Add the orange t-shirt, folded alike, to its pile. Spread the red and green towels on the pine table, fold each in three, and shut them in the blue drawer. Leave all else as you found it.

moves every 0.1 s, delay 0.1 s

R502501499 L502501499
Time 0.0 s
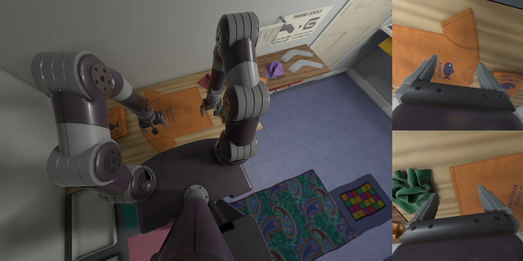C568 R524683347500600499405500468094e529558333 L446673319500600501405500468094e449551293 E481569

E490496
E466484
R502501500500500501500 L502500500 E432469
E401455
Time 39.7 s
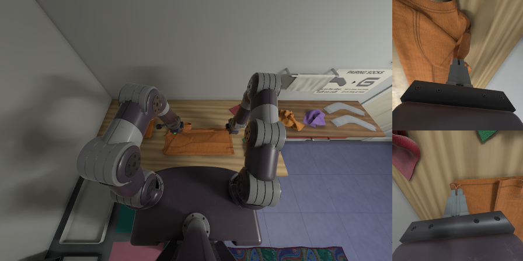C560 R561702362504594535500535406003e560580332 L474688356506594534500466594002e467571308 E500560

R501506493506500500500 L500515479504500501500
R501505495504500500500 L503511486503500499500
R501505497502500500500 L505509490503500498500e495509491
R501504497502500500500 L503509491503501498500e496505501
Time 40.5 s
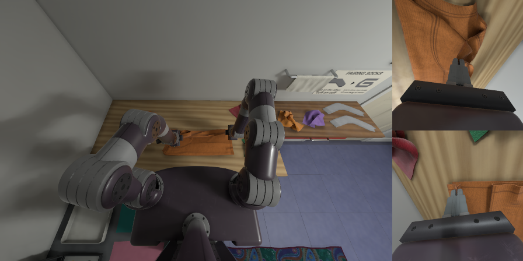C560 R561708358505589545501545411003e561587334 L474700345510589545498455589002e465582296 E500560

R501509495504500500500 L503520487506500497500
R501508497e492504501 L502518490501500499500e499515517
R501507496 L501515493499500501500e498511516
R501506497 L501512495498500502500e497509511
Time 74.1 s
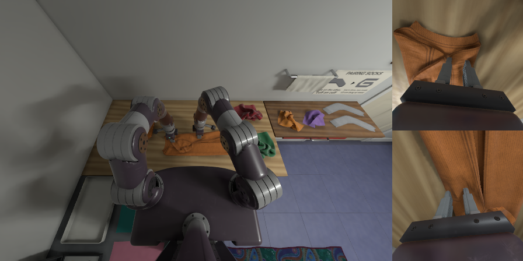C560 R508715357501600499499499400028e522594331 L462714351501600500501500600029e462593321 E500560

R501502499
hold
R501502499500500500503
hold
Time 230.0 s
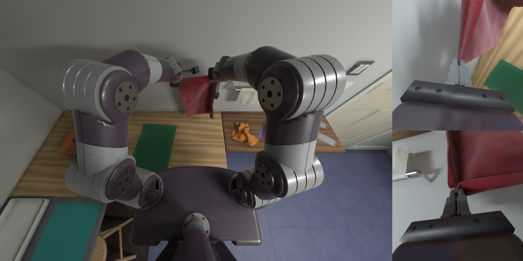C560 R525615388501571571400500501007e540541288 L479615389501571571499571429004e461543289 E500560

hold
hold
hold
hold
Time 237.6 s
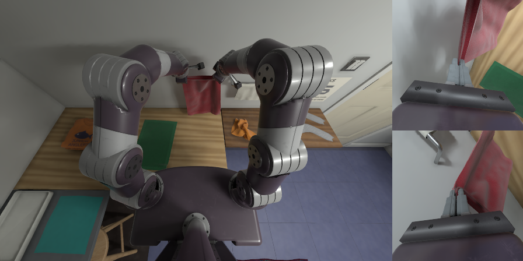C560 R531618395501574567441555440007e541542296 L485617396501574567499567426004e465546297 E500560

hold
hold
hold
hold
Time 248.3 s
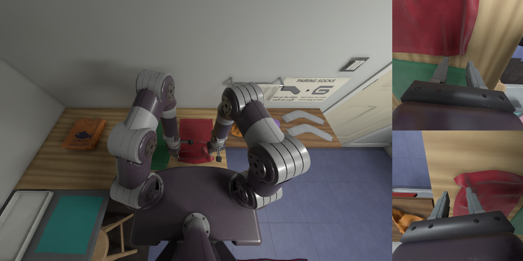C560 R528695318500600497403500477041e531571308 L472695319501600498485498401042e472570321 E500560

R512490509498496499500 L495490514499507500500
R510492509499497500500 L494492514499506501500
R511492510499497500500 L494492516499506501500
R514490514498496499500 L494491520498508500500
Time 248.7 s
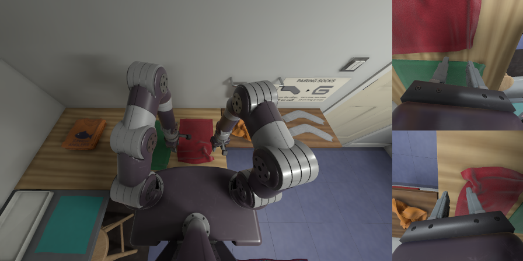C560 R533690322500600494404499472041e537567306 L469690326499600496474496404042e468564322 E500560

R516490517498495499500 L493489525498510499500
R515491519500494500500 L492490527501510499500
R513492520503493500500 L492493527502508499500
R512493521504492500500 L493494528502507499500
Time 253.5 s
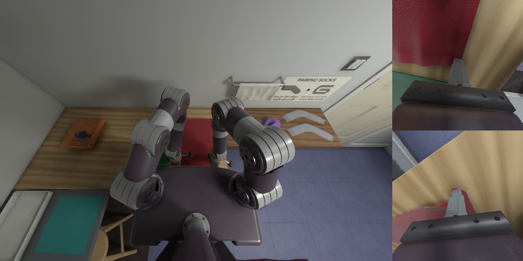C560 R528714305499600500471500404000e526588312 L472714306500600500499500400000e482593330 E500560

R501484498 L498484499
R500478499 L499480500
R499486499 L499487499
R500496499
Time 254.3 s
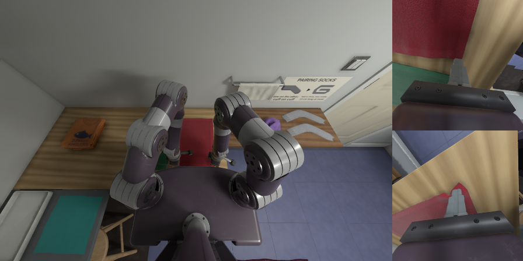C560 R529706304500600500471499404000e527580309 L471707306500600500499500400000e480584328 E500560

hold
hold
R499501500
hold
hold
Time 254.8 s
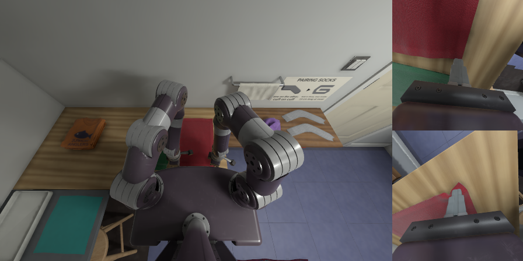C560 R528706304500600500471499404000e527580309 L471707306500600500499500400000e480584328 E500560

hold
R497501501500495500512 L503502503500500500512
R494503502500491500525 L506503506500500500525
R494505503500489500500 L506505507
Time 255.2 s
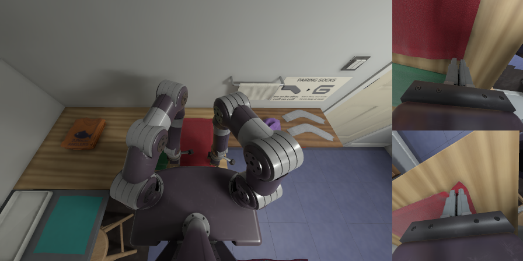C560 R527707305500600499476499403023e526580309 L472707307500600499499499400023e481584328 E500560

R495506502501489500512 L505506506501500500512
R496506502501489500500 L504507504
R497507501500490500500 L503507502
R498509499500494500500 L502508500
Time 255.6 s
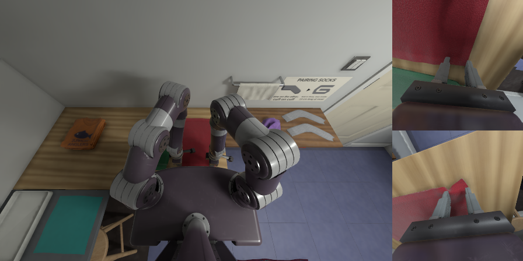C560 R525709306500600500492500400037e524582309 L474709310500600500499500400037e483586328 E500560

R499511499500497500500 L501510499
R500513499500497500500 L500512499
R500514500 L500512499
R500509499 L500508499
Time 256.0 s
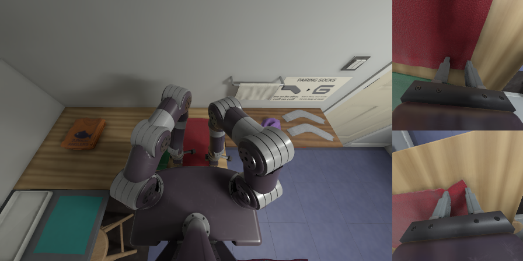C560 R525714306500600499498499400037e523587311 L475714310500600500499500400037e484590329 E500560

hold
R500505499
hold
R500504499500499500494 L500503499499500500494
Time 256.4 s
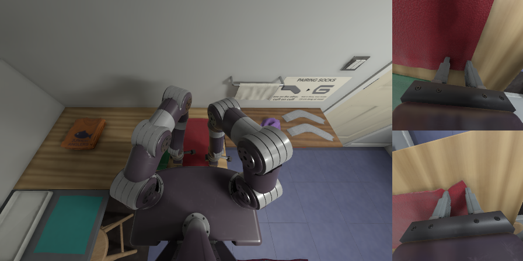C560 R525714307500600500498500400037e523588312 L475714310500600501499501400037e484592329 E500560

R500504500 L500503501
R500505502499500501490 L500503502500500500494
R500504502 L500503503
R500504502499500500492 L500503503500500500494
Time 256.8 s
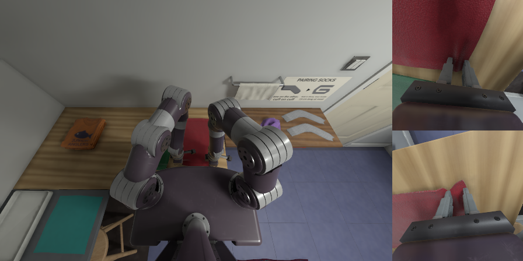C560 R525714307500600500499500400027e523588312 L475714311500600500499500400025e484591330 E500560

R500505503 L500503504
R500504502500500500494 L500503503500500500494
R500504503 L500503504
R501505503500501500494 L500503504500500500496
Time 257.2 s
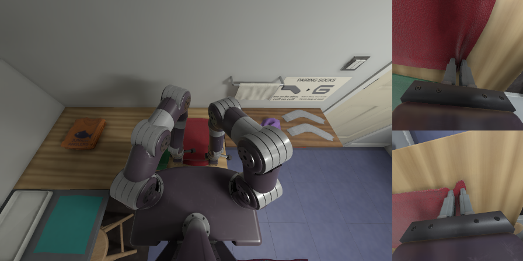C560 R525714308500600500499500400015e523588312 L475714312500600500499500400013e483591330 E500560

R501505504 L500503504
R500504503499500500494 L501503504500500500495
R500504504500500501494 L501503504500500500495
R500505503500500501495
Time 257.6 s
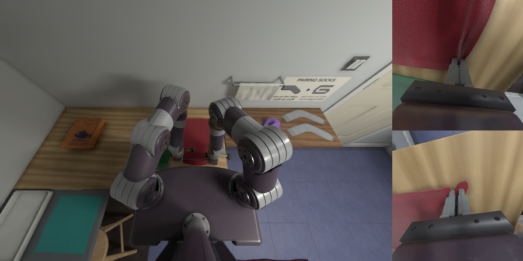C560 R525714310500600499499499400009e524588313 L475714313500600500499500400005e482591330 E500560

R500505502500500500495
hold
L500503502500500500490
hold
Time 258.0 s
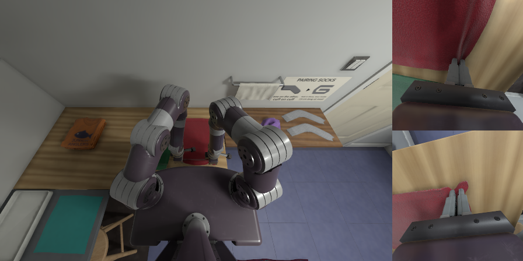C560 R525714310500600499499499400008e524588313 L475714314500600500499500400005e482591331 E500560

hold
R500494504499500500500 L500492503499500501500
R500483506497500499500 L499482505497500501500
R500479507496500498500 L499479507496500501500
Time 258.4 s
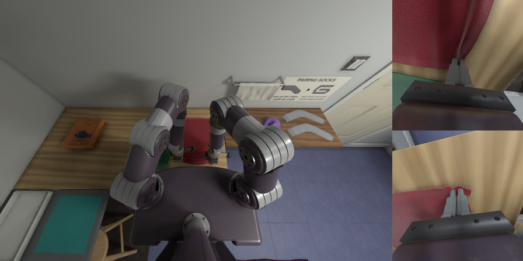C560 R525712311500600498499498400005e524586312 L475711314499600498499498400005e482588330 E500560

R500479509496500498500 L499480509496500501500
R500481512496500498500 L499482512495500501500
R499483515496500498500 L499484516495500502500
R499488517496500499500 L498488519496500502500
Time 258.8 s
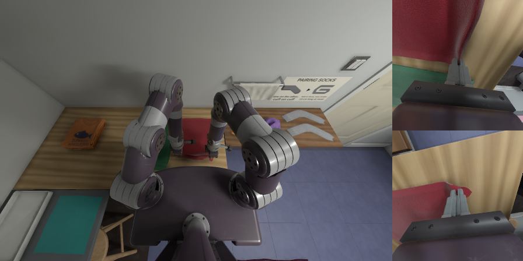C560 R525702315503600492499492400005e526577312 L474702319498600491499491400005e477577327 E500560

R500492517496500499500e501493514 L500492517497500501500e497494498
R501495518497500499500e500496517 L502495517496500500500
R500498522497500499500 L500497521496500500500
R500499524496500499500 L499499524496500501500
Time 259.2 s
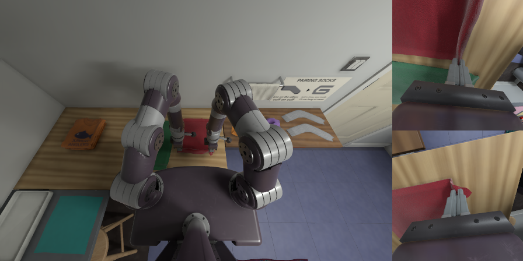C560 R525700324505599486499486401005e527575316 L474700327496599485499485401005e474574327 E500560

R500500525496501498500 L499500525496500501500
R500502525496500499500 L499502525496500501500
R500505524496500499500 L500506523496500501500
R500509523496500499500 L500509522496500500500
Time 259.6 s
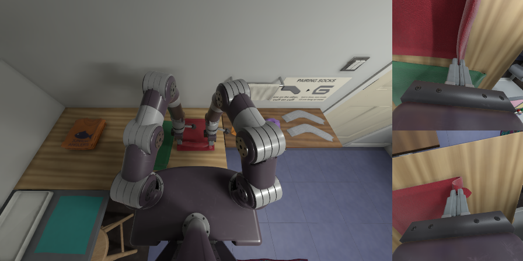C560 R525700335506598479498479402005e529579321 L474700339495598479499479402005e472577330 E500560

R500513520496500499500 L499513520496500500500
R500515516496500499500 L499515516496500501500
R500514511497500499500 L500514511497500501500
R500513507498500499500 L500513508497500500500
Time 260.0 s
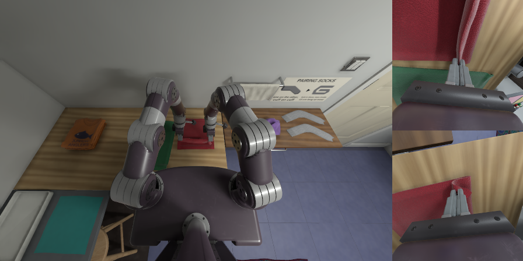C560 R525705343508596472498473404005e529588327 L474705347494596472499472404005e471586334 E500560

R500513505498500500500 L500513505497500500500
R500514505498500500500 L499514504498500500500
R500514503497500499500 L499514503498500501500
R500512501 L500512501498500501500
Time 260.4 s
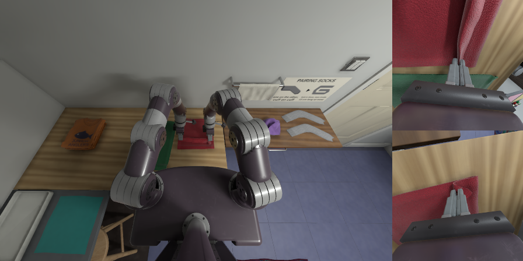C560 R525711346509595469497469405005e529596330 L474711350494595468500468405005e470594336 E500560

L500507499
R500503498500500500500
hold
hold
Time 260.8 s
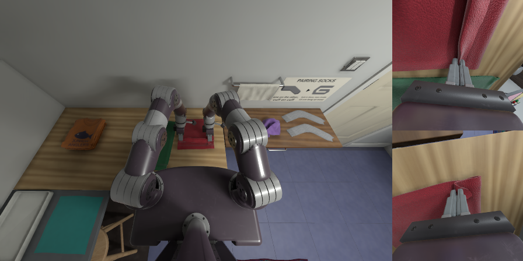C560 R525713347509594467497467405005e529599331 L474713350493594467500467406005e471598337 E500560

R501501501500500500525 L500500502500500500525
R501499504500500500528 L500497505500500500528
R500493506504500501500 L501492506503500499500
R500486506507500502503 L501487506507500498503
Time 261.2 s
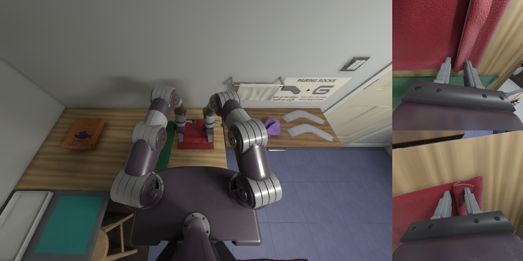C560 R525712348509594468497468405033e529599331 L474712351493594467500467406033e470598337 E500560

R500483504509500502500 L500484504509500498500
R500483502509500503500 L500484503509500498500
R500483501508500503500 L500484501508500499500
R500484500507500502500 L500484500508500499500
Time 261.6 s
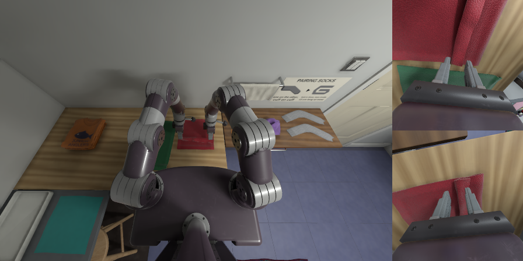C560 R525705350505598481498481402036e530589329 L474705354496598480499480402036e469588335 E500560

R500484499507500502500 L500484499508500498500
R500485498507500502500 L500485497507500498500
R500491498 L500491497504500499500
R500497499501500500500
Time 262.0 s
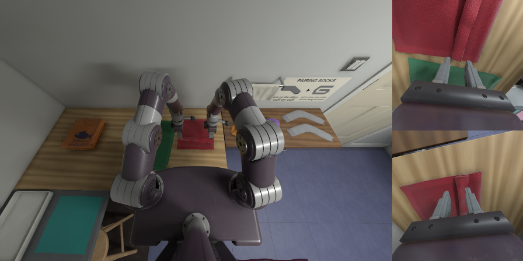C560 R525698350502600491499491400036e532580324 L474698353499600491499491400036e469578331 E500560

R500501500 L500501500
hold
R500502498501500500507 L500501499501500500507
R500505495503500501500 L501505497503500500500
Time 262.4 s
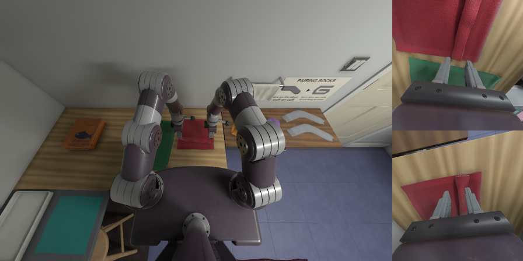C560 R525698350502600491499491400037e532579323 L474698353499600491499491400036e468577330 E500560

R499510493505500502505 L501509496506500499506
R499513492507500502500 L501511496507500499500
R500513491507500502506 L502511496507500499505
R500513491507500502500 L502511495507500499500
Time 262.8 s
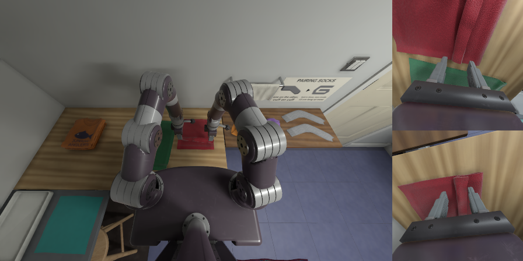C560 R525702347500600499499499400055e532580322 L474701352500600500498500400054e469578331 E500560

R500512491507500502505 L502511495507500498506
R499512491506500502500 L502511495506500498500
R499512492506500502500e502509489 L501510496506500499500e501503502
R500508495 L500506497504500499500
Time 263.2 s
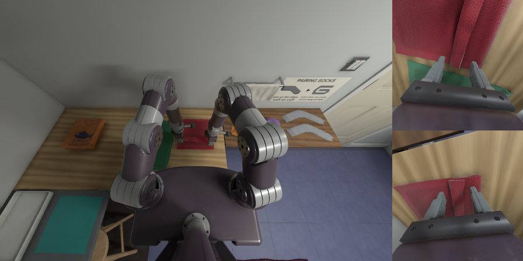C560 R524707344497600509499509400060e531582321 L475706350502600509499509400060e470581331 E500560

hold
L500501499
hold
hold
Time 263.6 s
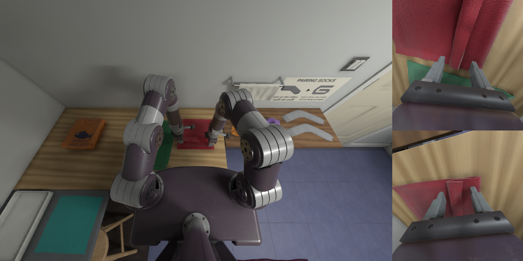C560 R524708343496599511499511401060e532584318 L475707350503599512499512401060e471581332 E500560

R499505500499500499504e497501510 L501506501499500501504e501499500
R499510501497500499507e495505517 L502511502497500501507
R498511502496500499500e495507517 L503512503496500501500e501506502
R498510502497500499504e496506513 L502510504496500501504
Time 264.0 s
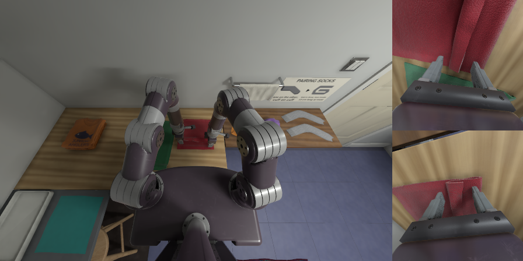C560 R524711344497600508499508400067e531587322 L476710351502600509499509400067e471585333 E500560

R499509501497500499500 L501509504496500501500
R499506503497500499503 L501507504497500501503
R500505503496500498500 L501505505497500501500
R500503504496500499500 L500503506497500501500
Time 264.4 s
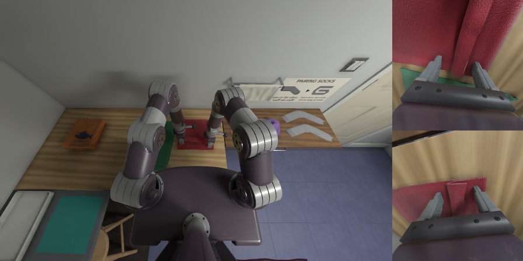C560 R524715345499600502499502400074e529590326 L476714353501600502498502400074e472589334 E500560

R500503505 L500502506498500500500
R500502506 L500501507
R500501507 L500500508
R500500507 L500500507
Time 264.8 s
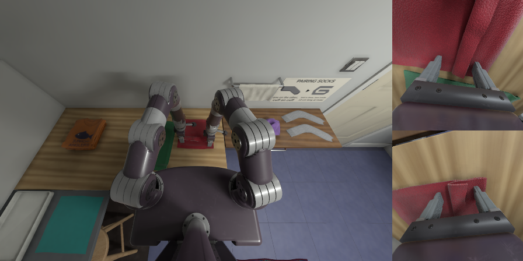C560 R524715348499600499499499400074e529592328 L476714356500600500498500400074e471591335 E500560

R500497505 L500497506
R500493504 L500493505
R500490505 L500492505
R500489507 L500492505
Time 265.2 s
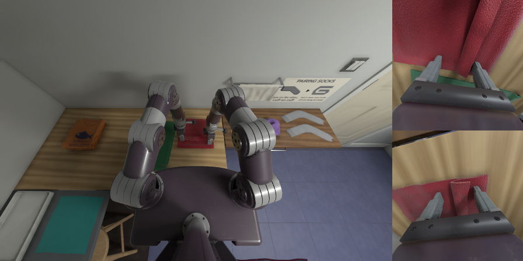C560 R524713350499600500499500400074e530591328 L476712359500600500498500400074e471591335 E500560

R500490510 L500492508
R500492513 L500494510
R501496516 L500497513
R501500518 L500500515
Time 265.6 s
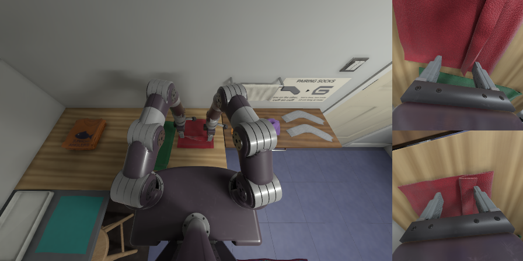C560 R524709356499600500499500400074e531588328 L476709364500600500499500400074e470589335 E500560

R500504519 L500503516
R500507520 L500506516
R500507518 L500506515
R500505515 L500505513
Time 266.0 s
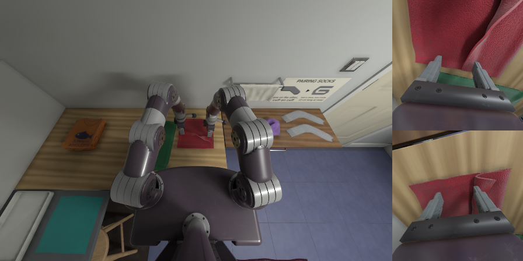C560 R524711364499600499499499400074e532592330 L477711371500600500498500400074e469593336 E500560

R500502509 L500502508
hold
hold
hold
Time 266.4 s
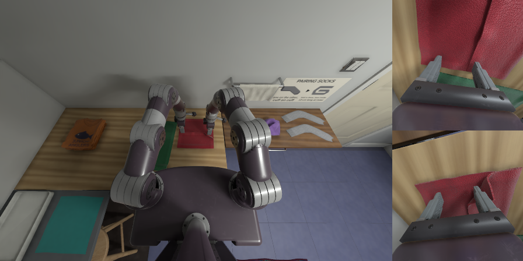C560 R524711368499600499499499400074e532595332 L477711374500600500498500400074e469595337 E500560

R500501499 L500501499
hold
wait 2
R500498499 L500500499500500500494
R498487497 L500496503
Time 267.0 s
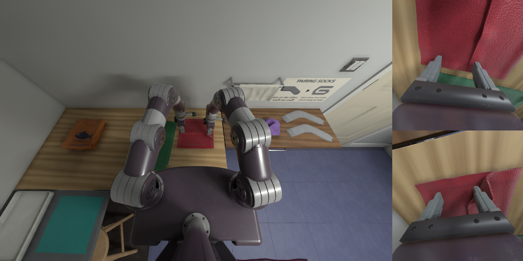C560 R524711368499600500499500400074e532595332 L477711374500600500498500400074e469596337 E500560

R496476494 L499491508500500500489
R491477488 L499491511
R487484481 L499493513500500500494
R485497476 L499495515
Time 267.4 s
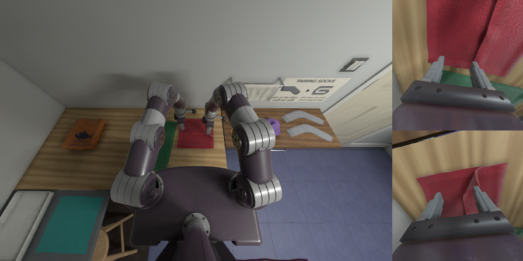C560 R521703364499600500499500400074e531587329 L476708378500600500498500400056e468595337 E500560

R486509473 L499497515500500500497
R492516481 L499499511
R497517491 L500500508500500500497
R499515497 L500500507
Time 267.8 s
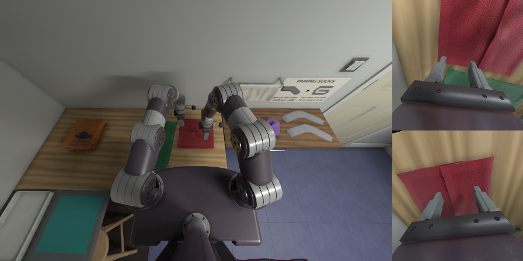C560 R516706355500600500499500400074e527586326 L476706384500600499499499400051e467598338 E500560

R502513500 L499501506501500500495
R510509510 L499502507
R519505522 L499502509500500500494
R524504530 L499503509
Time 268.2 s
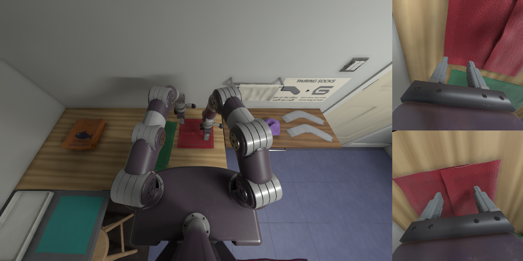C560 R519711359499600500499500400074e527591328 L476707387500600500498500400039e467600339 E500560

R525506531 L500503509500500500497
R519505527 L500502506
R513503521 L500501504501500500497
R507502514501500499500 L499501502
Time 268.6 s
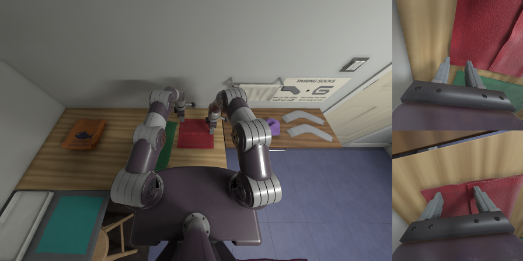C560 R528713371499600499499499400074e535597333 L475708391500600499498499400034e466605339 E500560

R505501510 L500501501
R502500506
hold
R500501499
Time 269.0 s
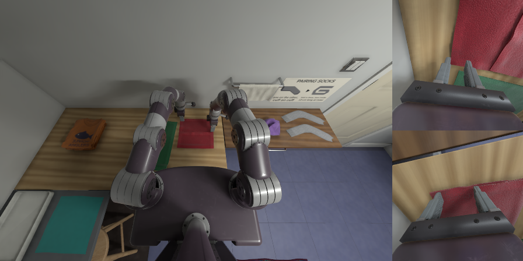C560 R530713375500600500499500400074e537600334 L475708392500600500498500400034e466606339 E500560

L499500499
hold
hold
R498497509500500500485 L499503497
R497494518500500500470 L498506496
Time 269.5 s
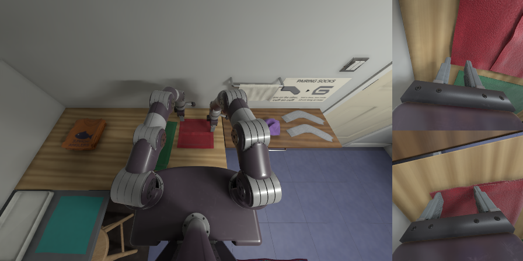C560 R530713375500600500499500400074e537600334 L475708392500600500498500400034e466606339 E500560

R497495519 L498508496
R497498515500500500496 L498508497
R497501511 L499508497
R498505508501500500495 L499509498
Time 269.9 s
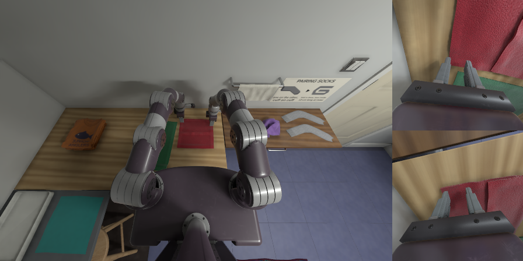C560 R529711383500600499499499400040e536604336 L474711391500600500498500400034e466607339 E500560

R498508505 L499509498
R498509503 L499509498
R499509501 L500508499
R500507500 L500506499
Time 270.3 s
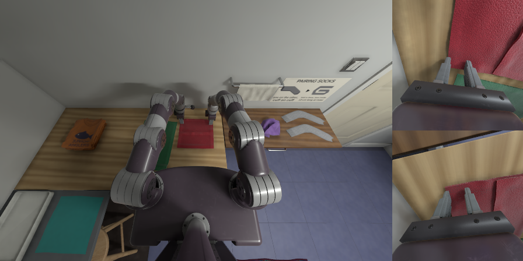C560 R528714386500600500499500400035e536609336 L474714390500600500498500400034e466611339 E500560

R501506499 L500505499
R500505499 L500504499
hold
R500502499
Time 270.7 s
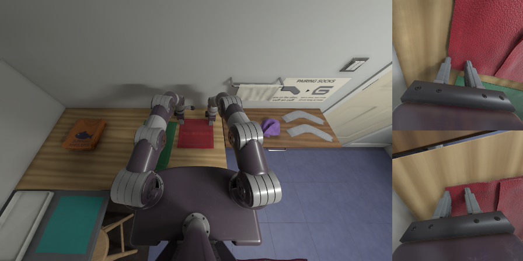C560 R528717386500600500499500400035e536611337 L474716391500600500498500400034e466613340 E500560

hold
hold
R500503498500500500495 L500504498500500500496
R500503497500500500490 L500504497500500500490
R500503496 L500503496
